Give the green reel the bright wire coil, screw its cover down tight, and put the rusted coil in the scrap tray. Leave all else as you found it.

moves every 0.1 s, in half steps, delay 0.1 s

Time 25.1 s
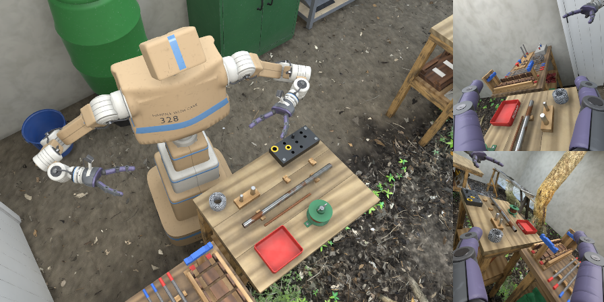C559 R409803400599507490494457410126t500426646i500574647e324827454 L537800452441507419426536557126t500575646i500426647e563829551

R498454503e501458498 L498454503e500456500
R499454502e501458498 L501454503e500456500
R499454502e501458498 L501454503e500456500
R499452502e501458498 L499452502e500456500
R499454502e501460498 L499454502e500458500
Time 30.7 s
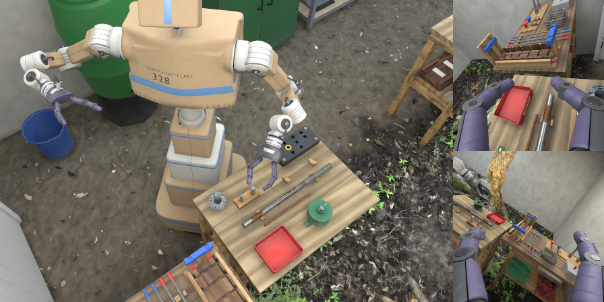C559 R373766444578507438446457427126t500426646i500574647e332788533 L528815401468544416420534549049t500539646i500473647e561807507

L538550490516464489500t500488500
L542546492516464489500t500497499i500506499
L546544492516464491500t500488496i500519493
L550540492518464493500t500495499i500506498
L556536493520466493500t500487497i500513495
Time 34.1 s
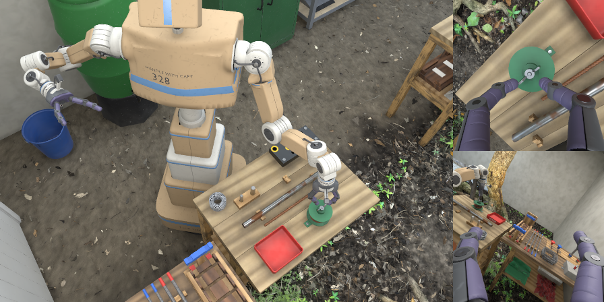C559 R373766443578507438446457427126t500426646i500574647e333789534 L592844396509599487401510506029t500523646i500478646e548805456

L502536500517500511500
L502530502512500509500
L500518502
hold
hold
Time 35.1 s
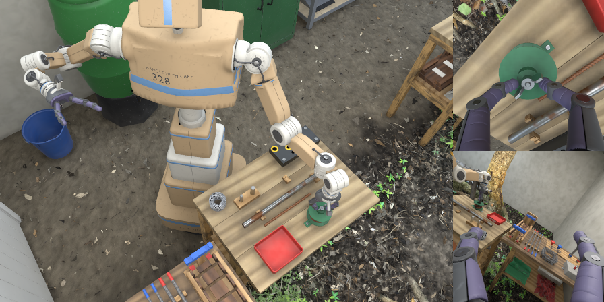C559 R373766443578507438446457427126t500426646i500574647e333789534 L592853395500600500400500506025t500521646i500479646e554799451

L500496500500486500500t500495500i500504500
L500498502500480500500t500495500i500504500
L500498502500448500500i500504500
L500498502500414500500t500499500i500501500
L500498502500396498500t500489495i500515494
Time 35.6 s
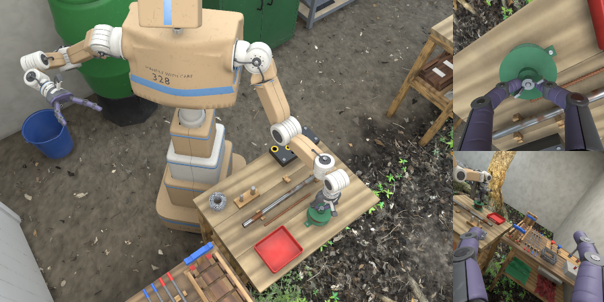C559 R373766444578507438446457427126t500426646i500574647e333789534 L592853395500600501403500476016t500516647i500483647e554799450

L500498502500394498500t500478489i500530484
L500498502500392500500t500477488i500532482
L500496502500400500500i500532482
L500496502500436498500i500530484
L500496502500474498500t500486493i500521490
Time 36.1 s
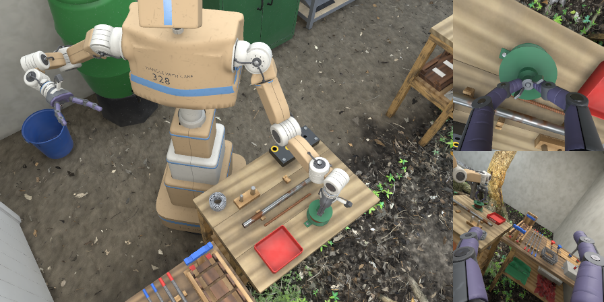C559 R373766443578507438446457427126t500426646i500574647e333789534 L592853395499600500459500409011t500514645i500486645e554799450

Lt500489495i500517493
hold
Lt500488495
hold
hold
L498494502
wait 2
L500494502500488500500t500490496i500515494
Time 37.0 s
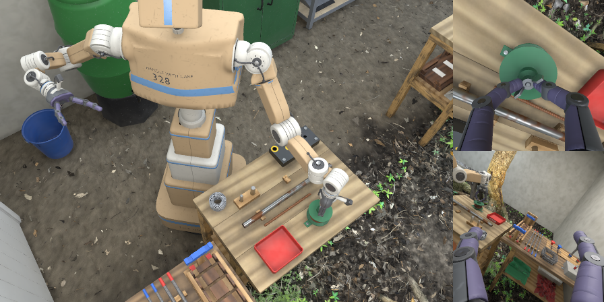C559 R373766443578507438446457427126t500426646i500574647e333789534 L592853395500600500463500407012t500514645i500485646e554799450

L498494502500478500500t500497499i500505498
L498488498500482500500t500501500i500499500
L496484494500496500500t500503500i500497500
L488482497500512500500t500505500i500496500
L476488501500524500500t500513500i500490499
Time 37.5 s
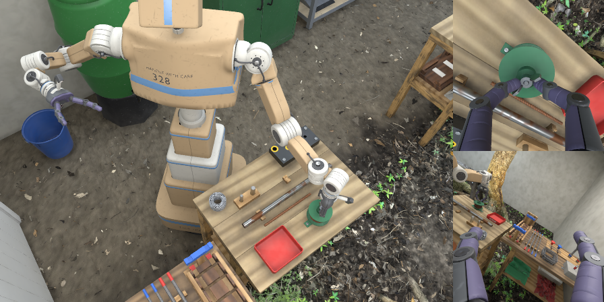C559 R373766444578507438447457427126t500426646i500574647e333789534 L592851394500600500471500404019t500516645i500480647e554798449

L466494500500528500500i500490499
L462496492500530500500t500508500i500490499
L465496476500530502500
L474496461500530502500
L498496458500530500500i500503499
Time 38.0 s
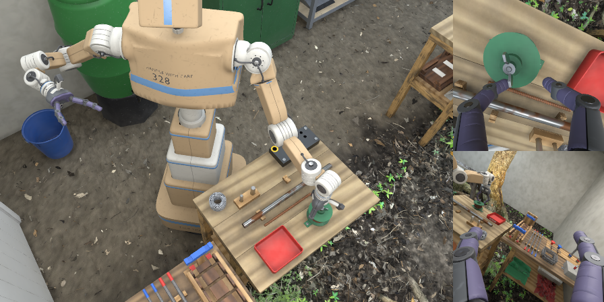C559 R373766444578507438446457427126t500426646i500574647e333789534 L584850390500600501448501415047t500528646i500465646e551800449

L522496465498530500500i500506499
L539496486498530500500i500508499
L547496510498532500500i500509500
L540498534498532500500i500505501
L520500553498530500500i500500502
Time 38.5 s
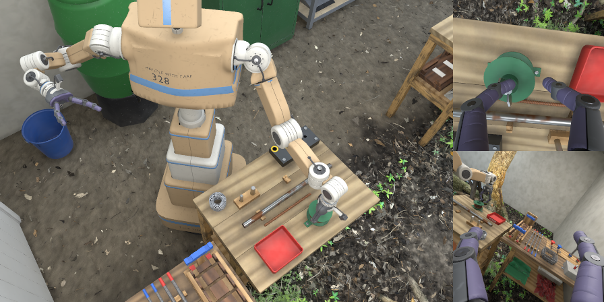C559 R373766443578507438446457427126t500426646i500574647e333789534 L590850386500600501427501432036t500528646i500475645e554793443

L495500558500530500500
L472502553500530500500i500493502
L455502532502530502500i500491502
L447502515502528502500i500487503
L450504498506516504500i500489502
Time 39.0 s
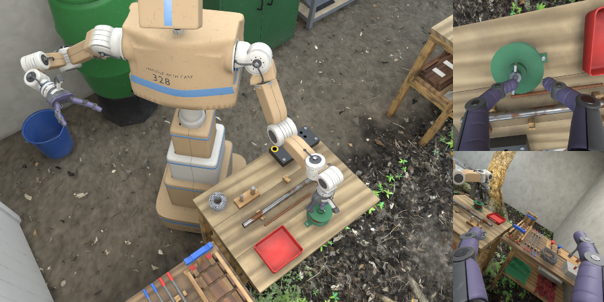C559 R373766443578507438446457427126t500426646i500574647e333789534 L586849393502600498411501455037t500528646i500474646e551802452

L465506484i500496501
L493508472i500504501
L523504467i500509500
L543498482498498502500i500507499
L550498504
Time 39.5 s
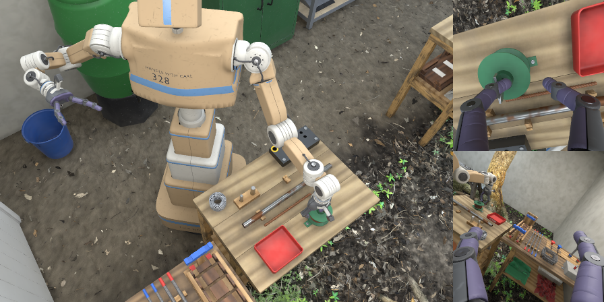C559 R373766444578507438446457427126t500426646i500574647e333789534 L584850388500600501409501459041t500528646i500470647e551798447

L541500530
L524498547
L496498552i500495501
L472498543i500495501
L455498524i500495501
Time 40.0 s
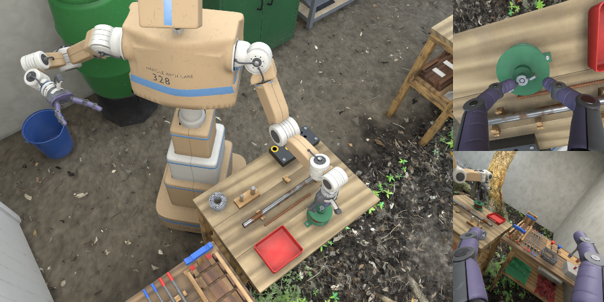C559 R373766443578507438447457427126t500426646i500574647e333789534 L589850395500600500409500459039t500528646i500473646e553800451

L452498498
L463498474i500501500
L480498457i500504499
L506498454i500507499
L528496461i500508499
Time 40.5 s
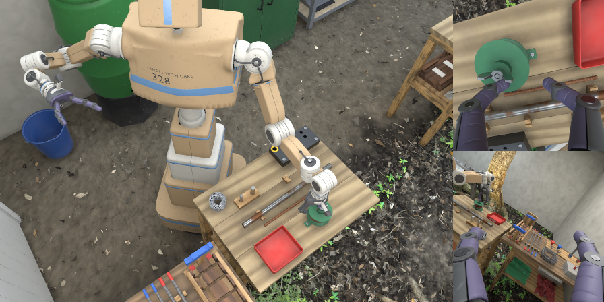C559 R373766444578507438446457427126t500426646i500574647e333789533 L581850391500600501409500459046t500528646i500466647e549802451

L545494480i500509499
L550496504
L541500530
L524500547i500496501
L496500552i500494502
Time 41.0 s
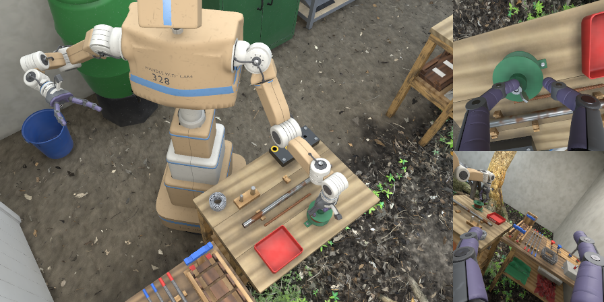C559 R373766443578507438446457427126t500426646i500574647e333789534 L590849390500600500409500459032t500528646i500480645e554797447

L474500545i500491502
L457500526i500489502
L448502510i500486503e472514503
L454504494i500490502
L467506480
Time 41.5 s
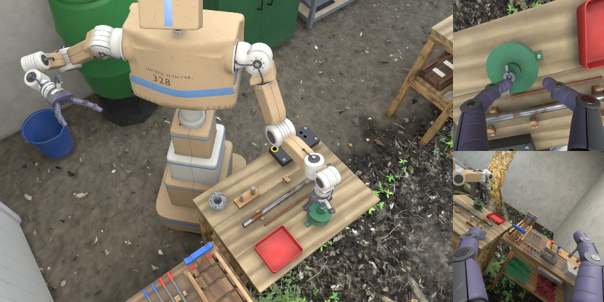C559 R374766443578507438447457427126t500426646i500574647e333789534 L584848393502600498408501460045t500528646i500466647e549803453

L495506470i500504500
L523504467i500508500
L543498482i500506499
L550498506i500504499
L541498530i500500501
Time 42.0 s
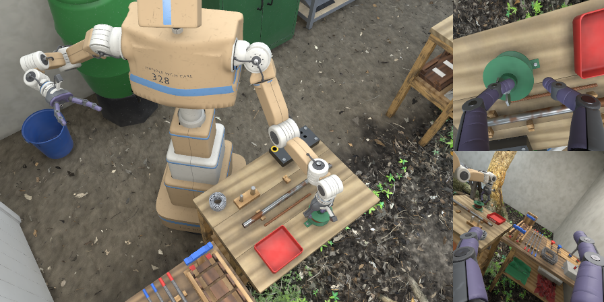C559 R373766443578507438446457427126t500426646i500574647e333789534 L586849387500600500409500459038t500528646i500474646e552797446

L522498547i500497501
L494500550i500495501
L472500543i500495501
L455498522i500496501
L450498498i500499500
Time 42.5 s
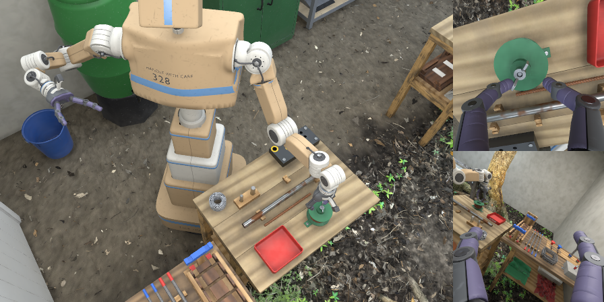C559 R373766444578507438447457427126t500426646i500574647e333789534 L587849397500600500409500459042t500528646i500470647e551802452

L461498472
L480498457i500504499
L508496454500500500500i500506499
L530496461i500508499
L545496482i500508499
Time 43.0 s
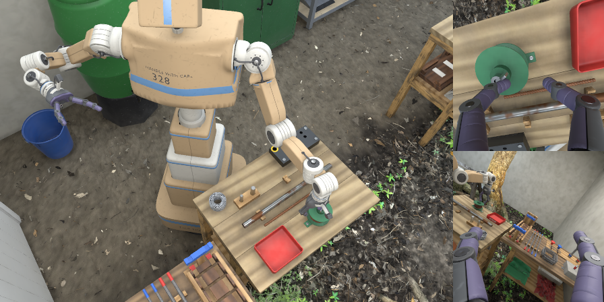C559 R373766444578507438446457427126t500426646i500574647e333789534 L582849389500600501409500458043t500528646i500468647e549800448

L550498506i500505499
L542500532
L524500547i500496501
L502500548i500493502
L488500541i500491503
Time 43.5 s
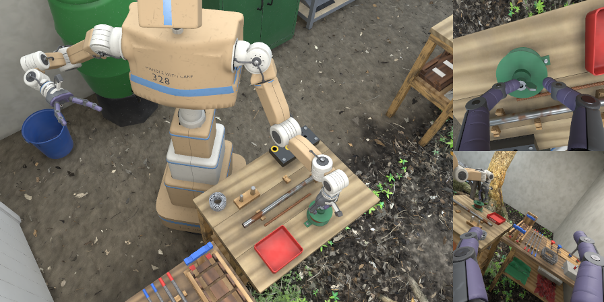C559 R373766443578507438446457427126t500426646i500574647e333789534 L590849393500600500409500459033t500528646i500479645e554798449

L479498525i500495501
L483498513
L500504500
L520508493
L528510491
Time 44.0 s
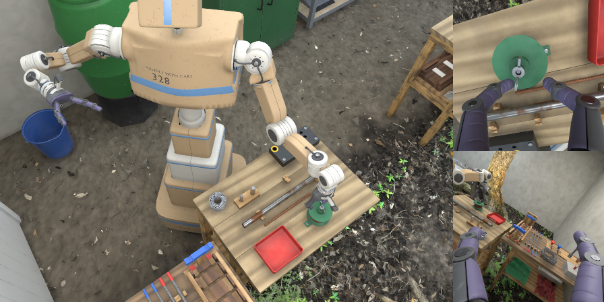C559 R373766443578507438446457427126t500426646i500574647e333789534 L588850397500600500409500459040t500528646i500472647e551803453

L522506491
L514502495
hold
hold
hold
Lt500496500i500505500
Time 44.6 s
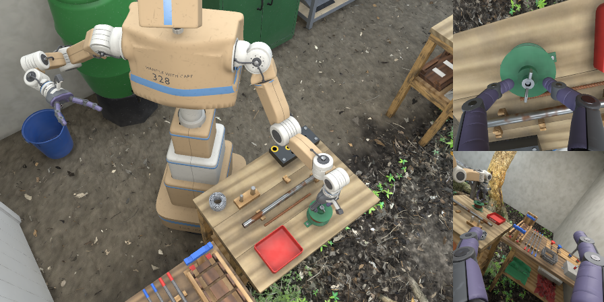C559 R373766443578507438446457427126t500426646i500574647e333789534 L592851395500600500409500459040t500528646i500472647e554800451

hold
Li500505500
Lt500496501i500505500
Lt500496501i500505500
Lt500496500i500505500
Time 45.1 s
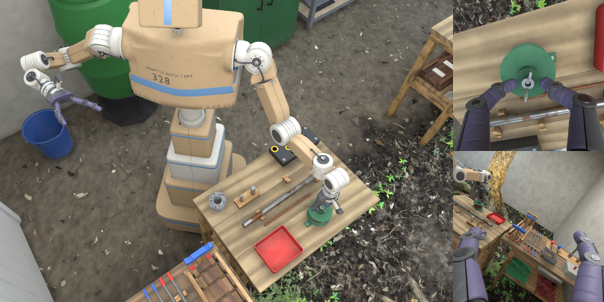C559 R373766443578507438446457427126t500426646i500574647e333789534 L592851395500600500409500459029t500523646i500478647e554800451

Lt500494500i500505500
Lt500494500i500505500
Lt500495500i500505500
Lt500495500i500505500
Li500501500
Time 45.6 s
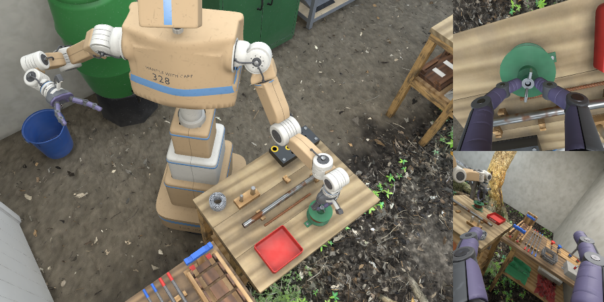C559 R373766443578507438446457427126t500426646i500574647e333789534 L592851395500600500409500459015t500516646i500484647e554800451

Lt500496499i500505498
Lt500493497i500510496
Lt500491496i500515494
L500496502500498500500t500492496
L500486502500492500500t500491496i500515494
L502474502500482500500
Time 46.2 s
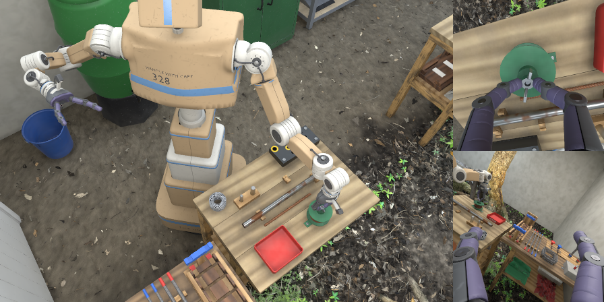C559 R373766443578507438446457427126t500426646i500574647e333789534 L592851395500600500409500458013t500514646i500485647e554800451

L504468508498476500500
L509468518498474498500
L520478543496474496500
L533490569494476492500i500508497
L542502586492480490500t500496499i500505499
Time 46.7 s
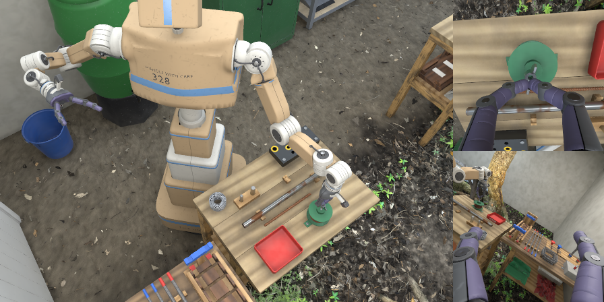C559 R373766443578507438446457427126t500426646i500574647e333789534 L594845399502600498419500441000t500508643i500494643e554801453

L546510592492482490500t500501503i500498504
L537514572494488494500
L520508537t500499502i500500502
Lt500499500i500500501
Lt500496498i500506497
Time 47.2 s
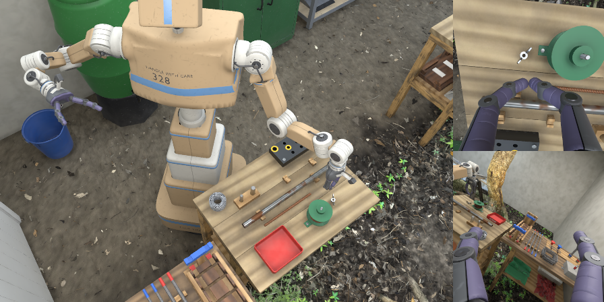C559 R373766444578507438446457427126t500426646i500574647e333788534 L603847416508599492427500431000t500508646i500492647e553809466

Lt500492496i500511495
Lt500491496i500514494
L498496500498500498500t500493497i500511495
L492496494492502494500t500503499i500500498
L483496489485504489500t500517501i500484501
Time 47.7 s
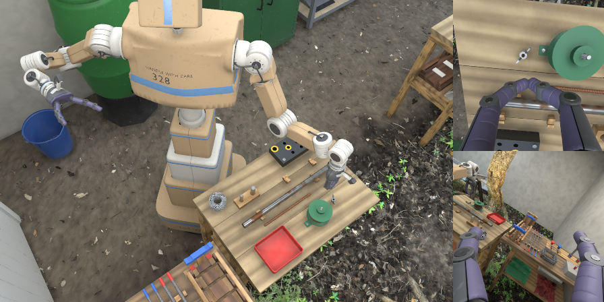C559 R373766444578507438446457427126t500426646i500574647e333789534 L603847416508599492427501431000t500506645i500494646e553809466

L477494483479506483500t500524501i500475501
L469494477475508481500t500521501i500476502
L467492476473510479500
L469492473471510477500i500494500
L469492473471510477500
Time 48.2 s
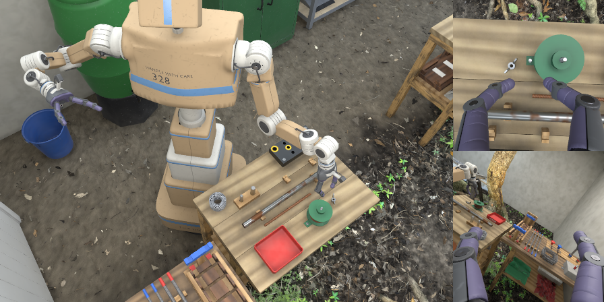C559 R373766444578507438446457427126t500426646i500574647e333789534 L597846411521594474423499436043t500530646i500471647e542814473

L469494473471508477500
L469494475471508479500
L473494479473508481500
L479496485479506485500
L485498489486504491500
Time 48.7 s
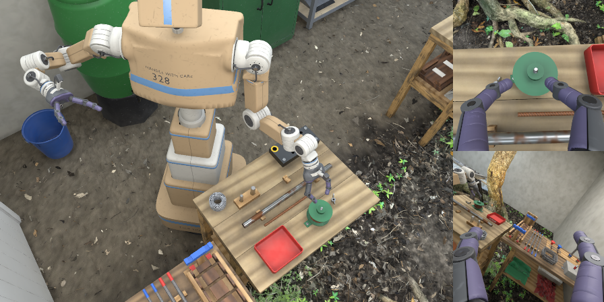C559 R373766444578507438446457427126t500426646i500574647e333788533 L590844403535579450419499442045t500531646i500469647e528818482

L494498494494502496500
hold
hold
hold
L502498502
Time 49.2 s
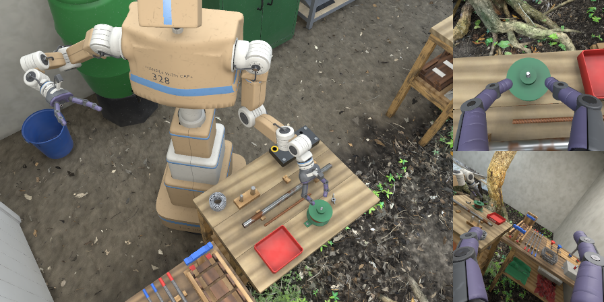C559 R373766444578507438446457427126t500426646i500574647e333788533 L588844401538575445418500443045t500531646i500469647e524818484

L504502500
L508518494
L513534487
L515542483
L515542481e514500491
L513538483
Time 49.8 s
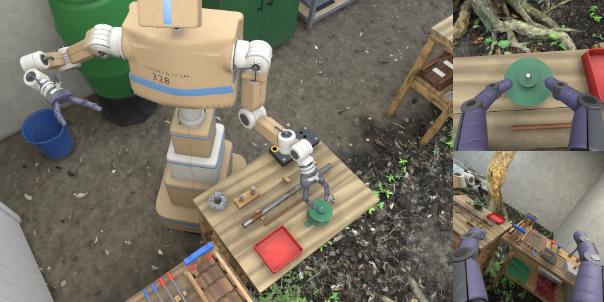C559 R373766444578507438446457427126t500426646i500574647e333788533 L589850399537575445417500444045t500531646i500469647e525818482

L511530487
L508514494
hold
hold
Lt500498500i500503500
Lt500495500i500506500
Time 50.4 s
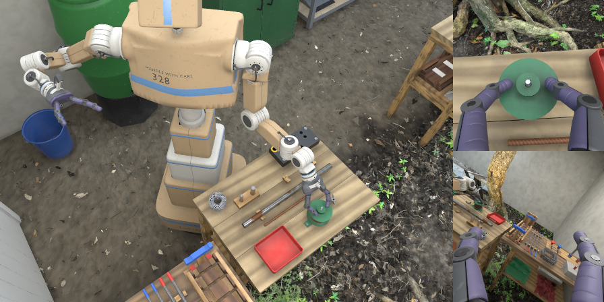C559 R373766444578507438446457427126t500426646i500574647e333789533 L592856395537575445418500443045t500531646i500469647e527818480

Lt500495500
Lt500495500i500506500
Lt500495500i500506500
Lt500495500i500506500
Lt500498500i500501500
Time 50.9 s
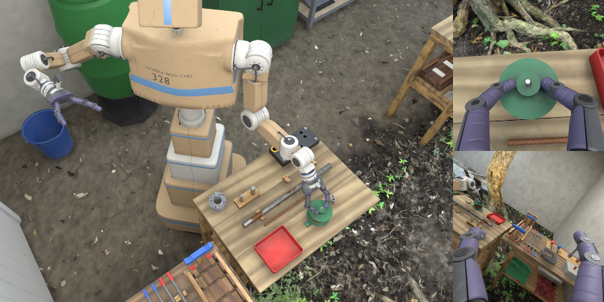C559 R373766444578507438446457427126t500426646i500574647e333789533 L591856396537575445418500443032t500525646i500476647e527818480

Lt500496499i500507498
Lt500492497i500513495
Lt500489496i500518493
hold
L502482502t500488496i500517494
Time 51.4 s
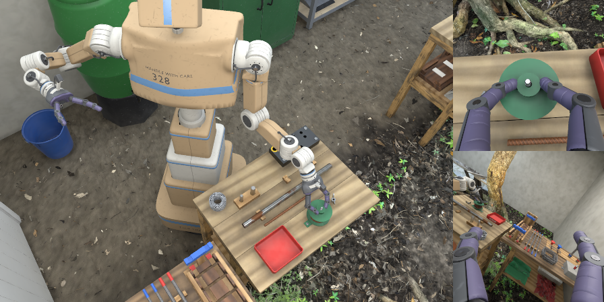C559 R373766443578507438446457427126t500426646i500574647e333789533 L591856396537575445417500443028t500523646i500478646e527818480

L502460502
L502446502
L504444504
L516452509500496500500
L535466514500492500500
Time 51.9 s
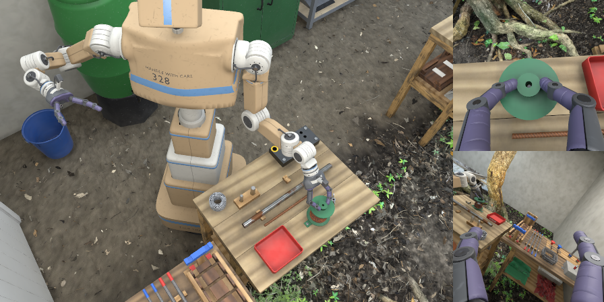C559 R373766444578507438446457427126t500426646i500574647e333789533 L592846396538575445418500443028t500523646i500478646e528817479

L559478523500486500500
L580486532500482500500
L594494540500478498500
L598498542498476498500
L596504542500476500500e544492492
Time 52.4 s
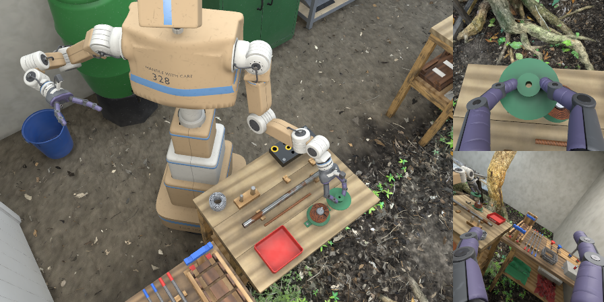C559 R373766443578507438446457427126t500426646i500574647e333789533 L610842403546574451427500432028t500523646i500478646e533816476

L588510538500480500500e546490494
L578522532500482498500
L559538525500486498500
L539560518500490500500
L525576513500494500500
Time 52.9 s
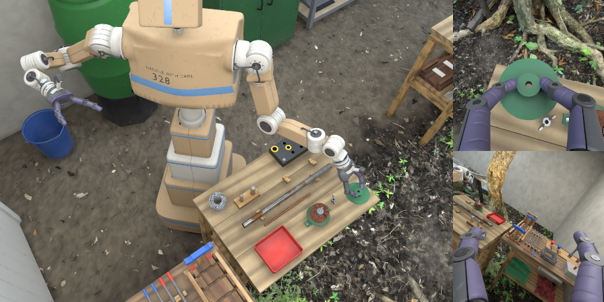C559 R373766444578507438446457427126t500426646i500574647e333788534 L630849411553574458438500421028t500523646i500478646e543814474

L510588508
L502590504
L498574502
L498550502
L498526502
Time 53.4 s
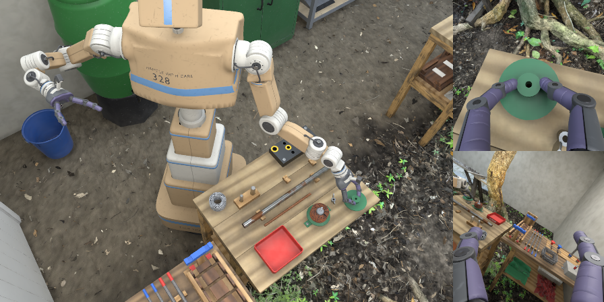C559 R373766443578507438446457427126t500426646i500574647e333788533 L632870412553574459440500420028t500523646i500478646e545813473

L498510502
hold
hold
L500500500t500492498i500511497
Lt500498500i500503500
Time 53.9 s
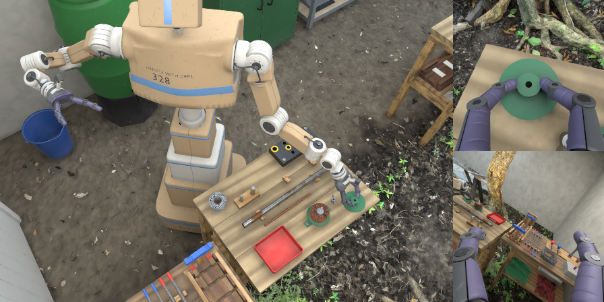C559 R373766443578507438446457427126t500426646i500574647e333788533 L632872412554574459440500420028t500523646i500478646e546813472

Lt500502500i500499500
L500498502t500504500i500497500
L500494502t500507500i500493500
L500486502t500519499i500479499
L500460502t500525500i500473500
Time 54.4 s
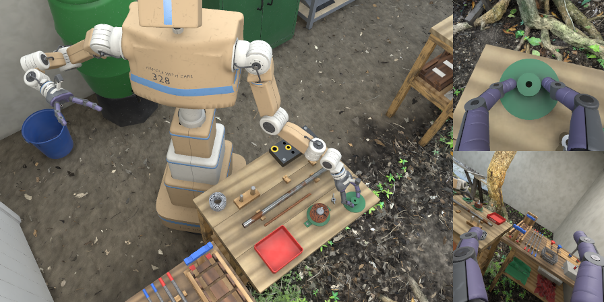C559 R373766443578507438446457427126t500426646i500574647e333789533 L632872412553574459440500420039t500529646i500473647e546813472

L498434502e492504510
L494412502
L488406501
L476416499500504500500
L460432496500508500500
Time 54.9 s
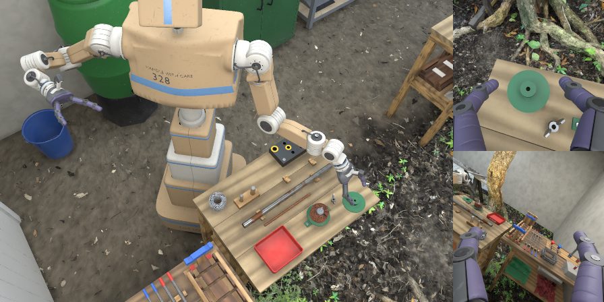C559 R373766444578507438446457427126t500426646i500574647e333788534 L630853412554574459439500420087t500552646i500449647e543814474

L440454497500512500500
L422472494500514500500
L406484492500518500500e447514530
L397494491500518500500e446512537
L395500489500520500500e446508541
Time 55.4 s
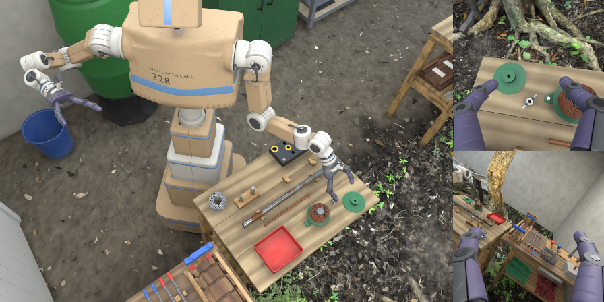C559 R373766443578507438446457427126t500426646i500574647e333788533 L611844410549574453430500428087t500552646i500448647e533817479

L395502487500520500500e452504542
L409506486500518502500e464502536
L427510483498518502500e473502525
L455514482498514502500e482500509
L483518481500510500500e490500492
